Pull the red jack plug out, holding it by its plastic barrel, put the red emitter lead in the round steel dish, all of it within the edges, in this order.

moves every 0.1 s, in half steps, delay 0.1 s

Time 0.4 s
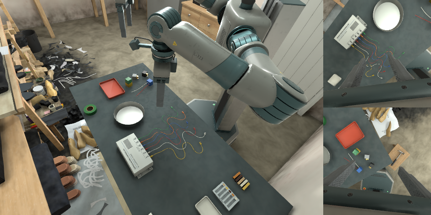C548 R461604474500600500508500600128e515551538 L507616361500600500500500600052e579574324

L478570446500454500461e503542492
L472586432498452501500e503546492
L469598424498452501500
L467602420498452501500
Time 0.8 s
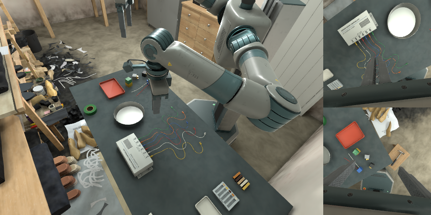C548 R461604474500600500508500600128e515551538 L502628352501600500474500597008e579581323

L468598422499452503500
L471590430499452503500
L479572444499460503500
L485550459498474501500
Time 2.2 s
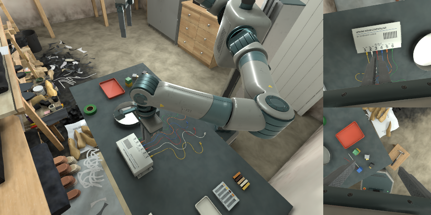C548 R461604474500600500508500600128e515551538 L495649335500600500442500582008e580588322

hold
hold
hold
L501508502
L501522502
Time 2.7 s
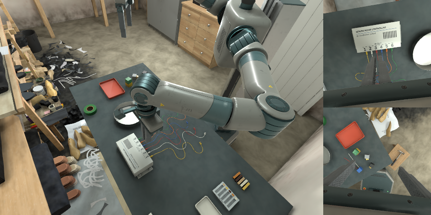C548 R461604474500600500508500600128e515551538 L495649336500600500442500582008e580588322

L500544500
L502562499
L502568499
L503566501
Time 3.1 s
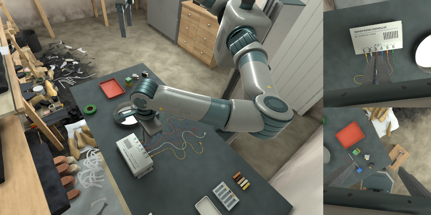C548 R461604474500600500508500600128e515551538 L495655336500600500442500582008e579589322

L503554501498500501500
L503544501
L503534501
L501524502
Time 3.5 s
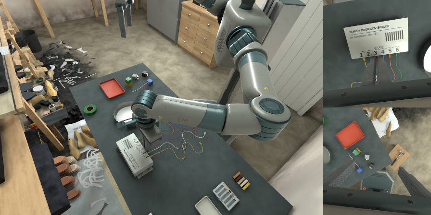C548 R461604474500600500508500600128e515551538 L495665335500600500442500582008e579590322

L501514502
hold
L503500503
hold
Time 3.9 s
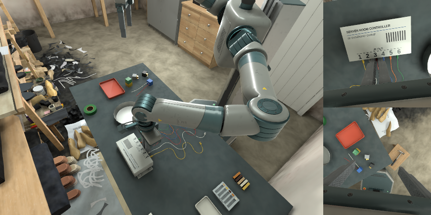C548 R461604474500600500508500600128e515551538 L495669335500600499442501582008e579591322

hold
hold
L503496501500500500492
hold
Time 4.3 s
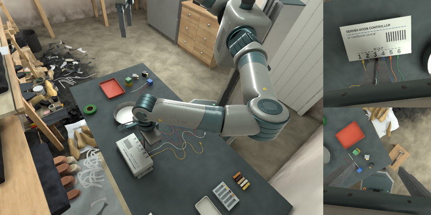C548 R461604474500600500508500600128e515551538 L495669336500600499442500582008e579591322

L501496502
hold
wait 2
L504496505
L508496508
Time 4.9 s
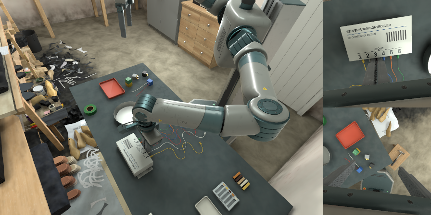C548 R461604474500600500508500600128e515551538 L495669335500600500442501581005e579591322

L513496512
L519496516
L524496521
L525496520
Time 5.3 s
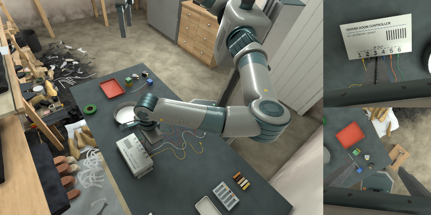C548 R460605473500600500508500600128e515551538 L497669336500600499442501581005e580592322

L519496516
L515498511
hold
hold
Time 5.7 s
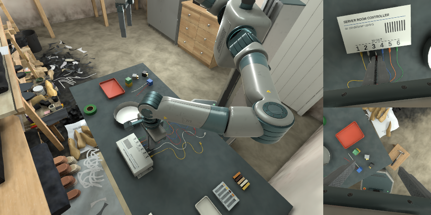C548 R461604474500600500508500600128e515551538 L500669339500600499442500582005e583593321

hold
R503498503
hold
L503498501
hold
hold
L503498501
hold
L503498501
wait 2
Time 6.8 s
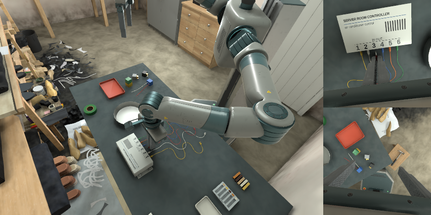C548 R461604474500600500508500600128e515551538 L500669339500600500442500582005e583593321

R503494501 L503494501
R503484501e499490492 L503484501e496488500
R503468501e499474492 L503468501e494470500
R503450503e500456494 L503450503e494452500
R503436503e501448491 L503434503e494442500
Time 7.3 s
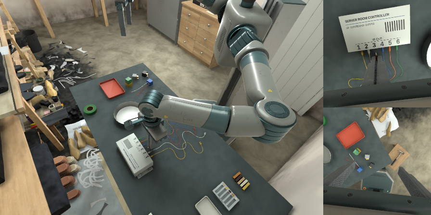C548 R461601473500600500507500600128e515549538 L500666339500600500442500582005e583592321

R503430503e500444489 L503428503e494440502
R503432503e500442489 L503430501e494438500
R503436501e501442491 L503434501e494438500
R503438503e499444492 L501436502e494438500
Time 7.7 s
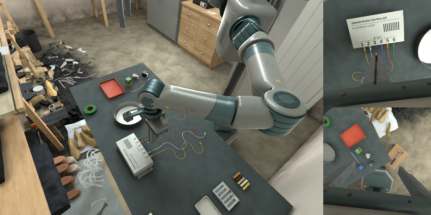C548 R461591474500600500508500600128e516539538 L500655339500600500442500582005e583583321

R503438503e499446492 L501438502e494438500
R503440503e499446492 L503440501e494440500
R503440503e499446492 L503438501e494440500
R503444503e499448492 L503444501e494440500
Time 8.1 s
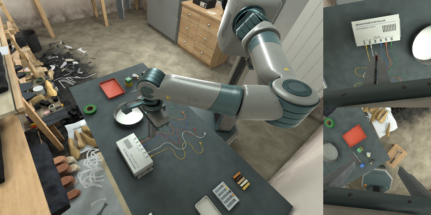C548 R461581474500600500508500600128e516530538 L500646339500600500442500582005e583573321

R503456501e496454495 L503456501e492442501
R503472503 L503472501
hold
hold
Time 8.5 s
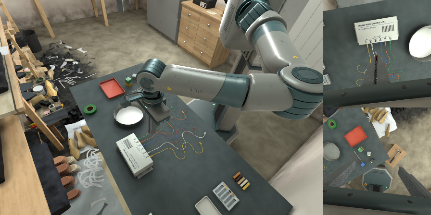C548 R461575474500600500508500600128e515521538 L500639339500600500442500582005e583564321

hold
R503496501
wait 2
L504486505
L508474508501500502500
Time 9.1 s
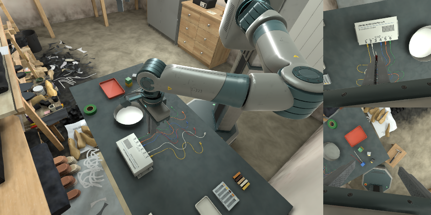C548 R461574474500600500508500600128e515521538 L500639339500600500442500582005e583564321

L514448514504500505500
L522424517510500509500
L530400526514500514500
L539382536520500518500
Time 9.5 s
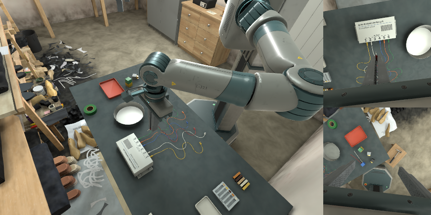C548 R460574474500600500508500600128e515521538 L502633340498600501442497581005e587565321

L542372545523500523500
L545370551526500526500e562544498
L546370555528500527500
L547370556531502528500
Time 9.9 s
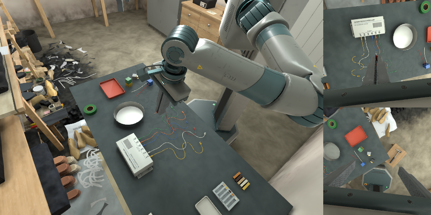C548 R461574474500600500508500600128e515521538 L508613346485598513443481580005e598570319

L548370558531502528500
L550370557531502528500
L550368557528500527500e519528503
R503498503 L547368556525500524500e501518502
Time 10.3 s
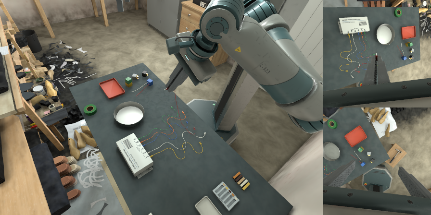C548 R461574474500600500508500600128e515521538 L515593355470591528448459575005e605577320

L533368560522502521500
L514372561518502517500
L476388562513502510500
L434410560
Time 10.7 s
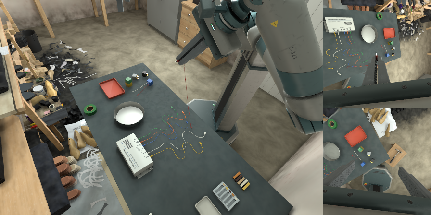C548 R461574474500600500507500600128e515521538 L521572363459582539455444569005e604578320

L398440553
L377462544
L373478537
L375486532
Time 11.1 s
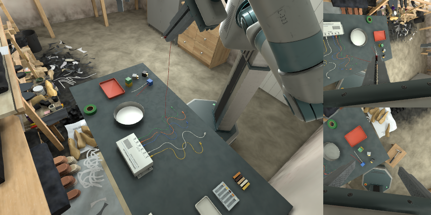C548 R461574474500600500508500600128e515521538 L507560372458581542456441568005e593563320

L386490527
L398490525e439442519
L411492521
L423492519
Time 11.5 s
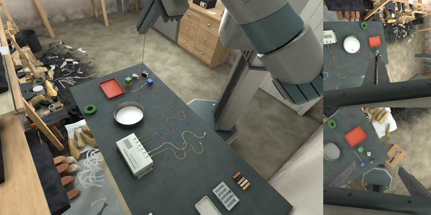C548 R461574474500600500508500600128e515521538 L488559377458580543456441568005e581552322

L441494514
L457494511
L475496508
L489496505
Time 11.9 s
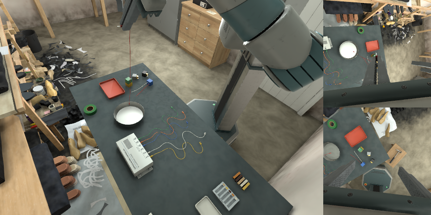C548 R461574474500600500508500600128e515521538 L477558379458580542456441568005e574546325

hold
hold
hold
hold
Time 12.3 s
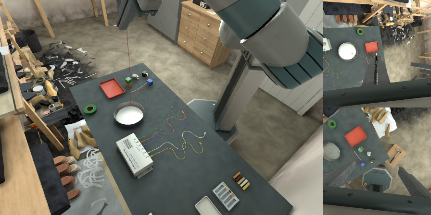C548 R461574474500600500508500600128e515521538 L475558379457580542456441568005e573546326

hold
L503496503
hold
hold
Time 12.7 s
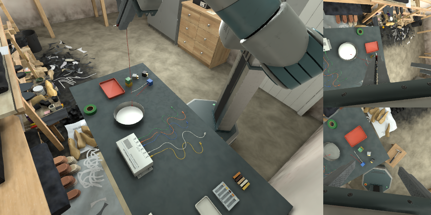C548 R461574474500600500508500600128e515521538 L475558379457580542456441568005e573546326

hold
hold
hold
hold
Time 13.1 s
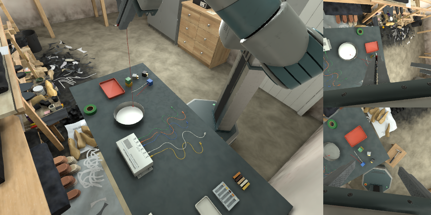C548 R461574474500600500508500600128e515521538 L475557379457580542456441568005e573546326

hold
hold
hold
hold
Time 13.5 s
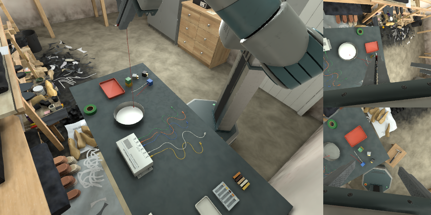C548 R461574474500600500508500600128e515521538 L475557379457580542456441568005e573545326

hold
hold
hold
hold
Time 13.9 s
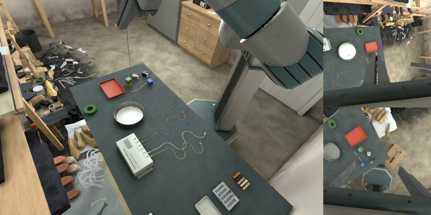C548 R461574474500600500508500600128e515521538 L475557379457580542456441568005e573545326

hold
hold
L503508503
L503522503
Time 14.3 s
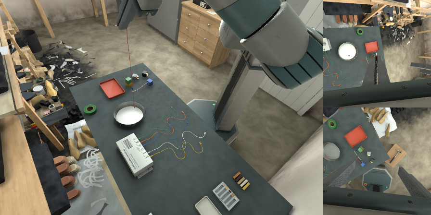C548 R461574474500600500508500600128e515521538 L475557379457580542456441568005e573545326

L503548503
L502572504497500499500
L500590515496500495500
L495598530492500490500
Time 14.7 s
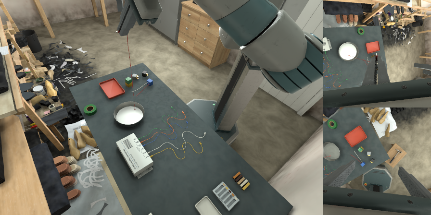C548 R461574474500600500508500600128e515521538 L475564379457580542456441568005e574549325

L482598540486500486500
L468598543483500485500e444480521
L455596533482500482500e428472530
L449598517481500480500e419472535
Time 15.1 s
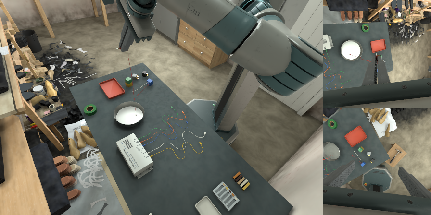C548 R461574474500600500508500600128e515521538 L472580384463585537452449571005e570549326

L450598495478500479500e418480538
L455598475476500479500e423486538
L470598458476500479500e434494534
L485596448476500478500e447500528
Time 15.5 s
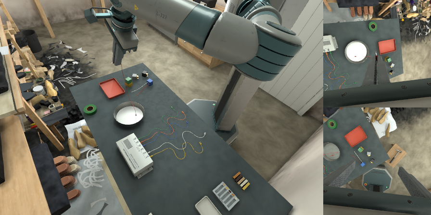C548 R460575474500600500508500600128e515521538 L464597385474593527447463577005e558545331

L508596445476500478500e461506520
L526596448476500479500
L544594460479500481500
L557594476479500481500
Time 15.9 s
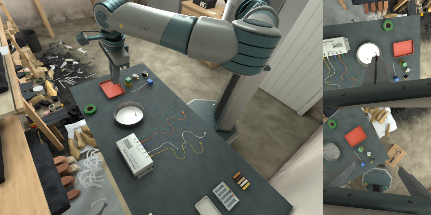C548 R461574474500600500508500600128e515521538 L463613376486598514444480580005e552546335

L564594498482500482500
L561594518482500483500
L552594537488500487500e471516514
L538594551492500490500e463516520
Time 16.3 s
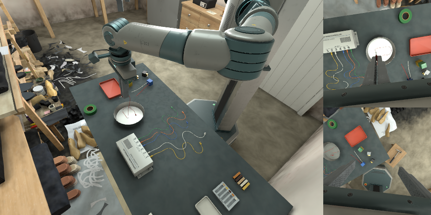C548 R461574474500600500508500600128e515521538 L472629374496600504442495582005e550550335

L518592560e449516529
L500594563
L478594557
L463594546
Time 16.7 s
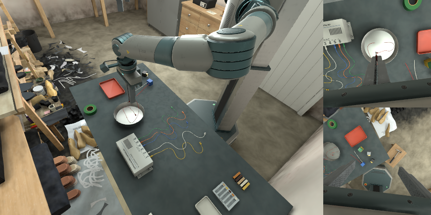C548 R461574474500600500508500600128e515521538 L475645383501600500442501582005e544552339

L455588527
L455578512
L465566499e461530531
L476556495
